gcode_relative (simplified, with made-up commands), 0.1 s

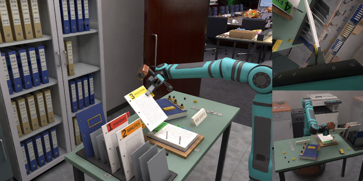R 597 270 215, -38 89 -27, -68 -7 73, 4. Base. Camera -249 1011 695, 72 -58 -38, -62 -78 0

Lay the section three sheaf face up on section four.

G91 G1 X-8.4 Y-8.1 Z-7.8 A-1.4 B3.9 C-0.2 S0.0
